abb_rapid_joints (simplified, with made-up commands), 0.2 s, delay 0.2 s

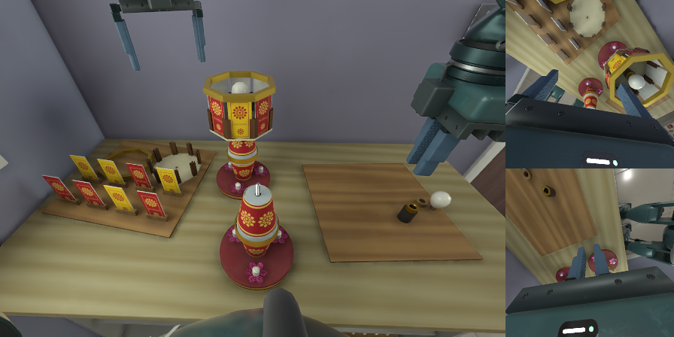R joints 137 49 -115 113 -58 91 -31, 380 -209 283, 0 -1 -100, -100 3 0, 15. L joints 136 22 -129 60 -46 98 -121, 534 213 371, 0 0 -100, 54 -84 0, 110. Torso joints 347. Base. Head 6 41. Camera 113 9 482, 75 8 -66, 11 -99 0
T_ROB_R: MoveAbsJ [137.3,48.8,-115.0,112.5,-58.1,91.0,-31.4], v10, fine, tool0;
T_ROB_R: g_MoveTo 15.5;
T_ROB_L: MoveAbsJ [135.9,22.0,-128.6,60.0,-46.1,98.0,-120.7], v10, fine, tool0;
T_ROB_L: g_MoveTo 110.0;
Set_torso [346.7];
Set_base [0.0,0.0,0.0];
Set_head [6.3,41.3];

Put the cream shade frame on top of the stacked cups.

T_ROB_R: MoveAbsJ [137.3,48.8,-115.1,112.6,-58.2,91.0,-31.4], v10, fine, tool0;
T_ROB_R: g_MoveTo 15.0;
T_ROB_L: MoveAbsJ [126.3,17.3,-129.4,45.9,-47.8,97.3,-101.5], v300, fine, tool0;
T_ROB_L: g_MoveTo 52.2;
Set_base [0.1,-0.2,0.0];
Set_head [6.2,41.3];
